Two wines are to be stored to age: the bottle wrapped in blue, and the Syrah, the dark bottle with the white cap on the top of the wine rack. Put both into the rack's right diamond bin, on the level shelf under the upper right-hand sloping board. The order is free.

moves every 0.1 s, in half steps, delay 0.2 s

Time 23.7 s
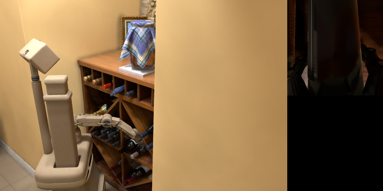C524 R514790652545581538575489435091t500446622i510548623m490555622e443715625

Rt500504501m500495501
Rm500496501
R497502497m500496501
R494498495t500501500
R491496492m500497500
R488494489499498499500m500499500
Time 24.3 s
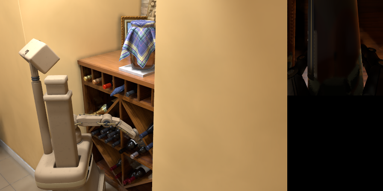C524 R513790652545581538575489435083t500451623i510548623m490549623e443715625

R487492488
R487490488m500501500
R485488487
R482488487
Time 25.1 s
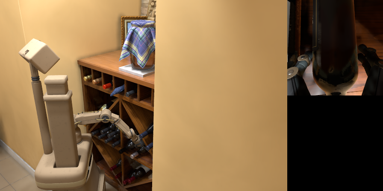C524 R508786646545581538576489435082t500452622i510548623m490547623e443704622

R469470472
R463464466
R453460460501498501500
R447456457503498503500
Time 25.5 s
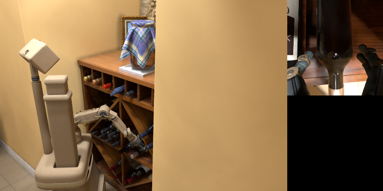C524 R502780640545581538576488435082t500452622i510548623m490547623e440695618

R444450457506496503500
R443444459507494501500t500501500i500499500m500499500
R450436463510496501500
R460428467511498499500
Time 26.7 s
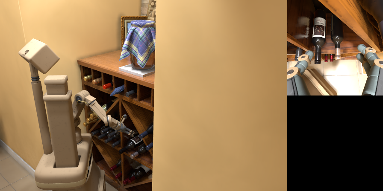C524 R479733619548569554577496436080t500452622i510547623m490547623e410664607

R497396494510502495500
R496396496510504495500t500499500
R494394500510504495500t500504500i500496500m500497500
R492394500510504495500t500501500i500499500m500499500
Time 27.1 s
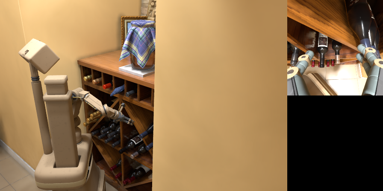C524 R478707617552562559576498434079t500453622i510547623m490546623e403661608

R486396504508504497500
R482398508507504495500t500499500i500500501m500499500
R475400513507502495500i500500501m500499500
R468404520507502495500i500499500
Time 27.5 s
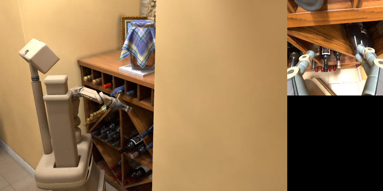C524 R476684617556556561573500432076t500455622i510545623m490545623e399659610

R458414529t500501500
R447428538
R440452545497496503500
R437476551493494507500
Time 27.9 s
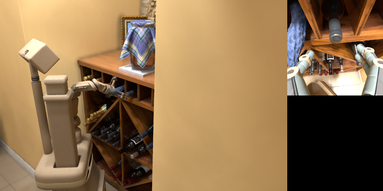C524 R468663621559552562572500431076t500454622i510544623m490544623e396658612

R443498545492492509500
R454514536490492508500
R467518527492494506500
R478514518495494506500
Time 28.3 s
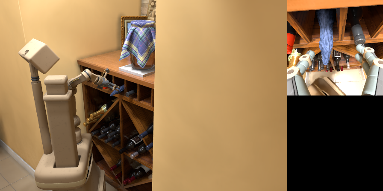C524 R455656631555557561575500433075t500455622i510544623m490544623e388657617

R489508509
hold
hold
hold
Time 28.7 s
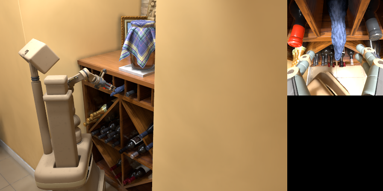C524 R449659634551561561577499436075t500455622i510544623m490544623e383657619

hold
hold
R503500503
hold
R503500503
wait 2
R509504508t500502500i500497500m500497500
R519510515t500504500i500495500m500495500
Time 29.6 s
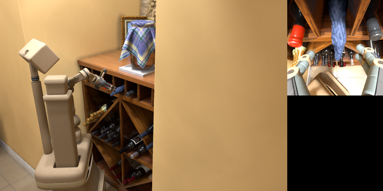C524 R449659634550561561577500436075t500455622i510544623m490544623e383657619

R524512519499502501500t500504500m500495500
R525512520t500503500i500496500m500496500
R526512519t500502500
R525512520t500502500
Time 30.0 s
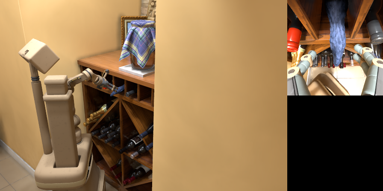C524 R453661637550562560577500436067t500458622i510540623m490540623e384657618

R522514520t500501500i500498500m500497500
R519514517t500510499i500491499m500490499
R515514516t500501500i500499500m500499500
R513514515i500502500m500502500
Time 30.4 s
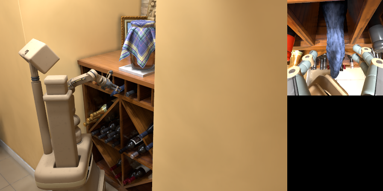C524 R458664641550562560577500436063t500460622i510538623m490537623e386657618

R512512514t500497500
R511512512m500503500
R509512514
R508510512
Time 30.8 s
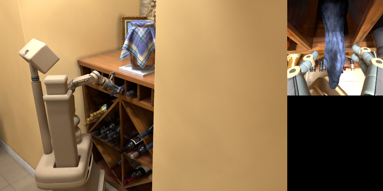C524 R461667644550562560577500436061t500462622i510537623m490537623e386657617

hold
hold
R501500501t500503500i500497500m500497500
Rt500505500i500495500m500495500
Rt500505500i500495500m500495500
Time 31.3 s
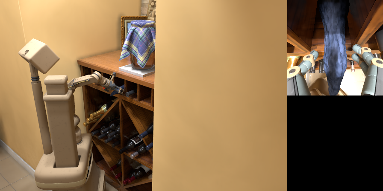C524 R462669646551562560577500436062t500462622i510538623m490538623e386657617

Rt500505500i500495500m500495500
Rt500505500i500495500m500495500
Rt500505500i500495500m500495500
Rt500505500i500495500m500495500
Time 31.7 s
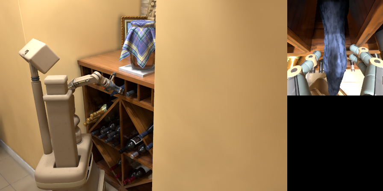C524 R462669646551562560577500436050t500467622i510532623m490532623e386657617

Rt500505500i500495500m500495500
Rt500505500i500495500m500495500
Rt500505500i500495500m500495500
Rt500501500i500495500m500495500
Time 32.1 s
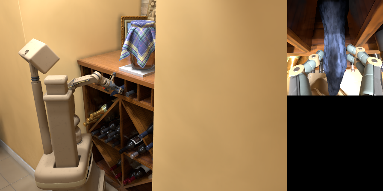C524 R462669646551562560577500436039t500473622i510527623m490527623e386657617

Rt500499500i500500499m500495500
Ri500500499m500495500
Rt500507498i500495499m500496499
Rt500522493i500484496m500487496
Rt500524491i500482495m500485494
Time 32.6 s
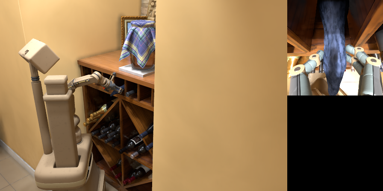C524 R462669646551562560577500436035t500473622i510525623m490521623e386657617

Rt500525490i500481494m500482494
Rt500526489i500479493m500481493
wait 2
R493500493
R482500481
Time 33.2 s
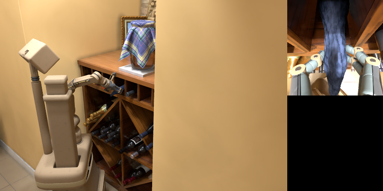C524 R462669646551562560577500436031t500477622i510523622m490520623e386657617

R474500469t500527488i500477492m500480492
R469500463t500530486i500475491m500477491
R467498465t500525489i500479493m500481493
R470498467
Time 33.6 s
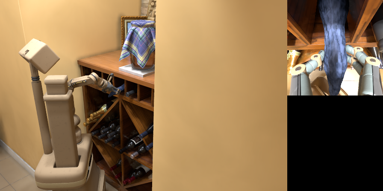C524 R458669641551561560577500436030t500477622i510523622m490520623e384657618

R473500467t500527488i500477492m500480492
R473498467t500530486i500475491m500477491
R472498469t500533483i500472489m500474489
R473498470t500534481i500471488m500473488
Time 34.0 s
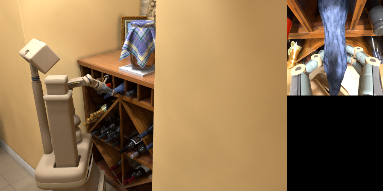C524 R452669633551561560577500436030t500477622i510523623m490520623e380658620

R476498473
R478498474t500534482
R480500477t500529487i500475491m500477491
R482500478t500527487m500478491
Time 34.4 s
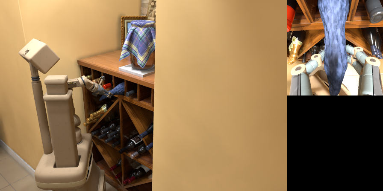C524 R446669627551561560576500436030t500478621i510523622m490520623e380658622

R485498484t500531485i500473490m500476490
R489498488t500525489i500478493m500480492
Rt500509497i500492498m500493498
Rt500499500i500501500m500501500
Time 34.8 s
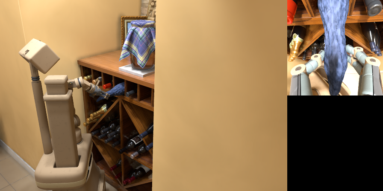C524 R443669623551562560576500436030t500477621i510524622m490520623e381658623

Rt500499500i500501500m500501500
Rt500499500i500502500m500501500
Rt500499500i500502500m500502500
Rt500495500i500506500m500507500
Rt500487500i500511500m500515499
Rt500490500i500508500m500512499
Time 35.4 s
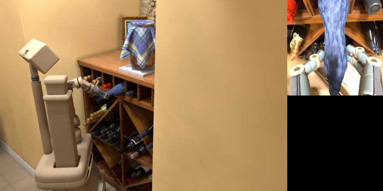C524 R442669622551562560577500436036t500474622i510526623m490523623e381658623

Rm500507500
hold
hold
hold
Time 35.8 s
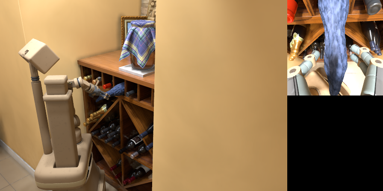C524 R442668622551562560577500436057t500464622i510535623m490536623e381658623

hold
R508498510t500495500i500506500m500505500
R515498516t500489500i500511500m500510500
R520496523t500484500i500516500m500515500
R521494527t500485500i500515500m500515500
R523494529
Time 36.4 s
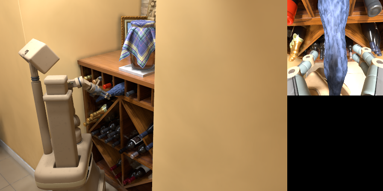C524 R444668624550562560577500436067t500459622i510540623m490540623e381658622

R524494527
R524494527
R524496527501500499500
R524500527
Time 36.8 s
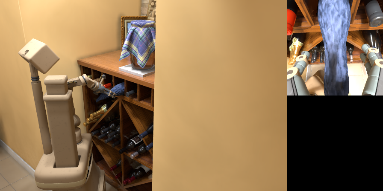C524 R449667630550562560577500436095t500445622i510554623m490554623e381658621

R523502529504500498500
R523506529506500497500
R521508527504500496500
R520508526503500497500
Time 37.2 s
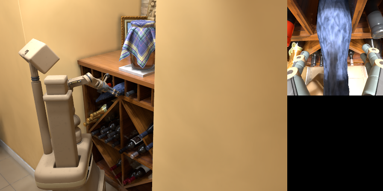C524 R454667636551561561577500436096t500444622i510555623m490555623e382658619

R521508524503500497500
R520508523504500496500
R517508520
R514506518501500499500
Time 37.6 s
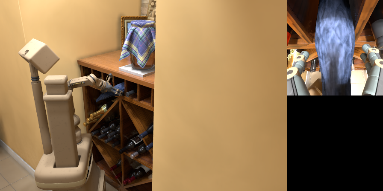C524 R458668641552558563577500436096t500444622i510555623m490555623e382657619

R512504514501500499500
R506502508501500499500
hold
hold
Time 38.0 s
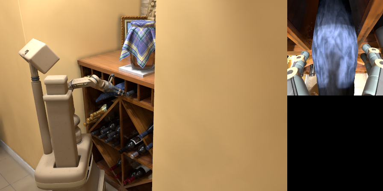C524 R462670645553556564577500436096t500444622i510555623m490555623e383657618

Rt500504500i500497500m500498500
Rt500507500i500495500m500496500
Ri500495500m500496500
Ri500495500m500496500
Ri500495500m500496499
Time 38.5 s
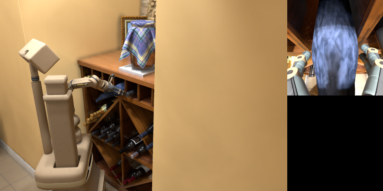C524 R462670645553555564577500436089t500449622i510551623m490552623e383657618

Rt500501500i500494500m500496500
Rt500502500i500494500m500495500
Rt500503500i500494500m500494500
Rt500503500i500494500
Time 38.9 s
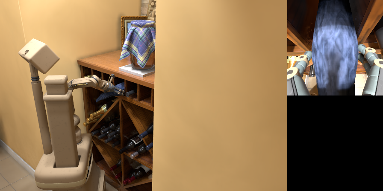C524 R462670645553555564577500436081t500451622i510545623m490547623e383657618

Rt500504500i500499500m500495500
Rt500504500m500495500
Rt500504500m500495500
Rt500504500m500495500
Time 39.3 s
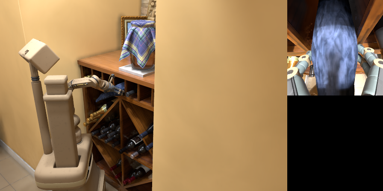C524 R462670645553555564577500436073t500455622i510543623m490541623e383657618

Rt500499500m500499500
Rt500514500i500487500m500489499
Rt500530496i500475498m500477497
Rt500541489i500466495m500468493
hold
Rt500541487i500465493m500468492
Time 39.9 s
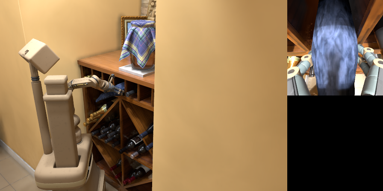C524 R462670645553555564577500436067t500459622i510542623m490537623e383657618

hold
Rt500540488
R501498501
R500494500504500498500
R499488499506500497500
R493484496504502496500
R487482491501502496500
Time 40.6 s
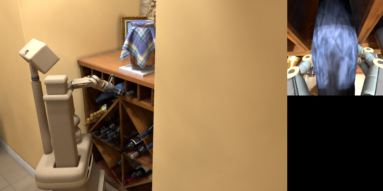C524 R462670645553555564577500436065t500460622i510542623m490536623e383658618

R480480487
R475480483498500496500
R469474480497502494500
R468474479496502496500
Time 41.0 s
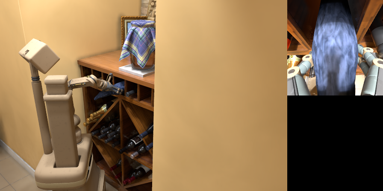C524 R459667643555553565577499436065t500460622i510542623m490537623e381658619

R465478479496502496500
R466480478496504496500
R466480478496504496500
R469482477493504496500
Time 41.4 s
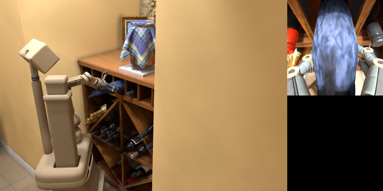C524 R452663638557556561575495435065t500460622i510542623m490537623e378658621

R471484479493504496500
R471484482494504497500
R472486483493504496500
R474486484493506496500
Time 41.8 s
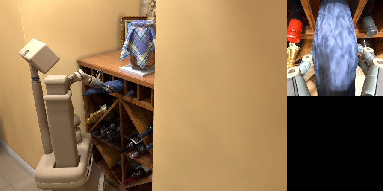C524 R445660632559559555573489432065t500460622i510542623m490537623e376659624

R474486484491506498500
R475488486491506498500
R477490487491506498500
R477492484489508498500
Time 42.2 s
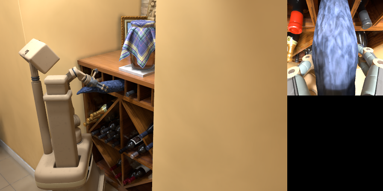C524 R439658628562563547570483430065t500460622i510542623m490536623e376659627

R479496478486508501500
R482504475483508504500
R484522467479506508500
R488540460478504512500
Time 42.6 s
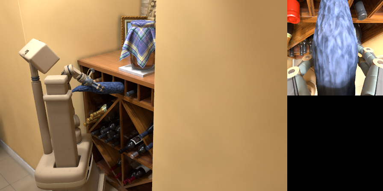C524 R434657623564568536566476429065t500460622i510542623m490536623e377660630

R495554463481498515500
R504560474484492515500
R516562485489488512500
R522560490496488510500
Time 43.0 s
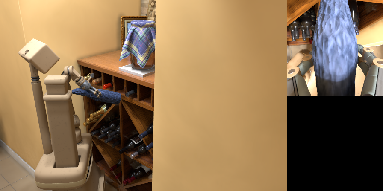C524 R431667614557579522567471432065t500460622i510542623m490536623e375660631

R524550495499490507500
R522540496499490504500
R517530496500492503500
R513518498
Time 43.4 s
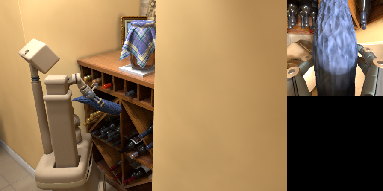C524 R435681611547586522576474440065t500460622i510541623m490536623e373660628

R506506500501498499500
R501496501
R500492503503500497500
hold
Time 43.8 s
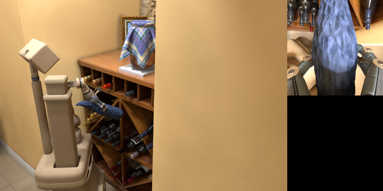C524 R437687610543587522579475443065t500460622i510541623m490536623e374659627

R503496503
R510508498504498498500
R517524494506494500500
R525546485506490500500
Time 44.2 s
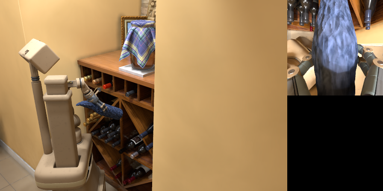C524 R438687610543587522579475444065t500460622i510541623m490536623e374659627

R532562480507488498500
R539574478510488498500
R543582477511488497500
R547584478511490494500
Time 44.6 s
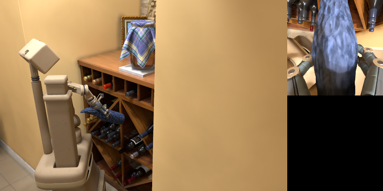C524 R442696607541587527582478448065t500460622i510541623m490536623e379658623

R547584481512490489500
R547584484512492487500
R550582483512496487500
R552580485512498487500
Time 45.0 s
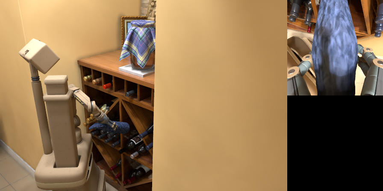C524 R454718602539584538587480455065t500460622i510542623m490536623e391658613

R552580485511498485500
R552580485510500483500
R552580485512502481500
R554578482513506480500
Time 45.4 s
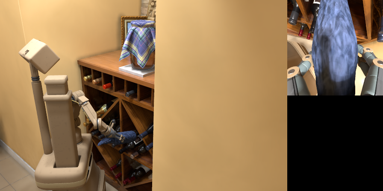C524 R466738599544577546587476456065t500460622i510542623m490536623e407664601

R556576480513508477500
R556574483512508475500
R558572490512510475500
R561564504512510475500
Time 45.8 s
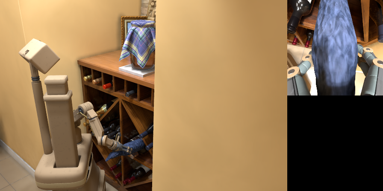C524 R478757595555567550582468452065t500460622i510541623m490536623e421679589

R565556518512508475500
R567548534512506478500
R567538542509504481500
R563530544506504484500
